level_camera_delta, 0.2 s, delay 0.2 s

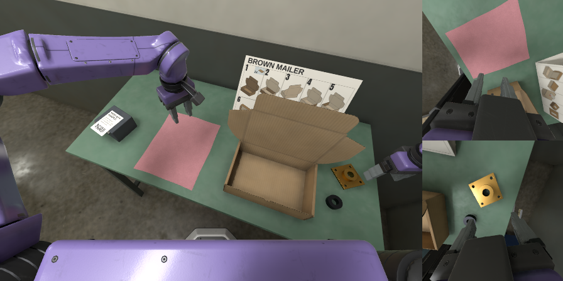R 556 560 210, -1 100 -1, 100 1 0, 80. L -95 455 378, 0 100 0, 81 0 59, 40. Base. Head 0 58. Camera 1514, 0 85 52, 100 0 0

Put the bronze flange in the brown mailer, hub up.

R488580544501499499500 L426588537500467500500 B500500500
